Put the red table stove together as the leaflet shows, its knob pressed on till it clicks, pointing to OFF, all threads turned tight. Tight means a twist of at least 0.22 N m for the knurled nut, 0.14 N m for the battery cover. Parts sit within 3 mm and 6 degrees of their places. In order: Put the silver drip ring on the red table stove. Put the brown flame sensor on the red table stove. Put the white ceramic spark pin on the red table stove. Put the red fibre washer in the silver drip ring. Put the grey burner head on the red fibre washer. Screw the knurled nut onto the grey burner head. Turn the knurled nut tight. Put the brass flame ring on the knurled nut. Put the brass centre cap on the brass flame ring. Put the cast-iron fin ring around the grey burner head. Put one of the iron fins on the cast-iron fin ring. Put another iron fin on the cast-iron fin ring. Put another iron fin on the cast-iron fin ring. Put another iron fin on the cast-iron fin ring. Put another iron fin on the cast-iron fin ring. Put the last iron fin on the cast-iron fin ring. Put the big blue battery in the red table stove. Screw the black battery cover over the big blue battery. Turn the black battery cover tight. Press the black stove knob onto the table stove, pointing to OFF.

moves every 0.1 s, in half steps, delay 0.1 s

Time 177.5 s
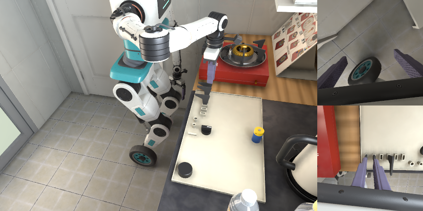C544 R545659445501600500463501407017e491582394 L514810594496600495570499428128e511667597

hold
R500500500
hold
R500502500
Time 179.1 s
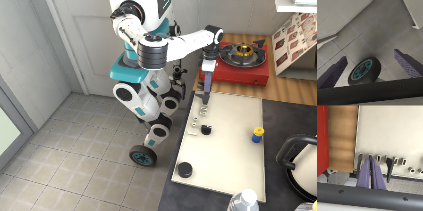C544 R543670443500600500471500404005e490586393 L514810594496600495570499428128e511667597

hold
R500488500
R500474500
R500454500500502500500
R502438504500504500500e494470501
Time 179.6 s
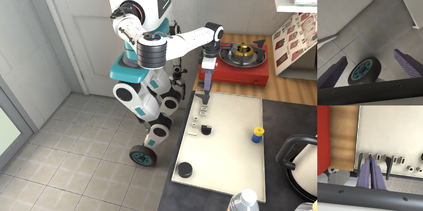C544 R543666443500600500471500404005e489586392 L514810594496600495570499428128e511667597

R504428509500514500500e501464506
R511426519500526500500e512464512
R521440534500550500500e532466520
R530458548500572500500e548468530
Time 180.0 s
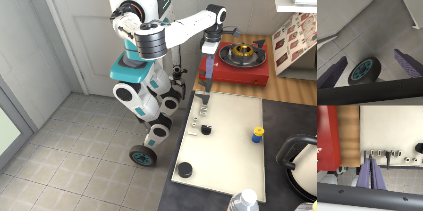C544 R544650446500600500456500410005e490578394 L515810594496600495569499428128e511667597

R535470554500582500500e553470536
R534476557500584500500e552472539
R534480557502584499500e549474541
R534482557502584499500e545474543
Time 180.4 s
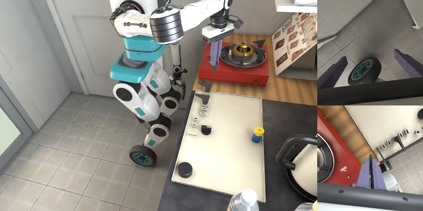C544 R553643460500600500408500461005e504570404 L515810594496600495570499428128e510667597

R534482557502586499500
R536482556499586498500
R534482557499586498500
R534484557502584499500
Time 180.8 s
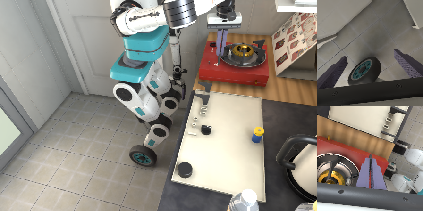C544 R560640471500600499402500518005e511566412 L514810594496600495570499428128e510667597

R536484556502584499500e532472556
R534482557501586497500
R534484557499584498500
R533488555500582500500
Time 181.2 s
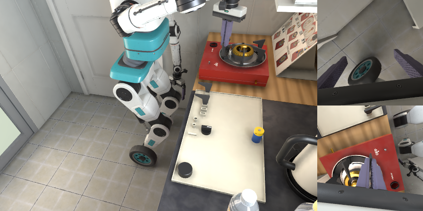C544 R568636486500600500439500579005e521559429 L514810594496600495570499428128e510667596

R529506546500570500500
R521526534501554497500
R511542519501532497500
R505548506
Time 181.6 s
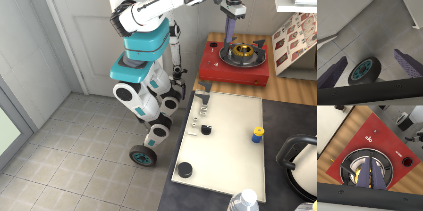C544 R573640494500600500476500597005e525560437 L514810594496600495570499428128e510667596

R501530502
R500508500500500500500
R500500500
hold
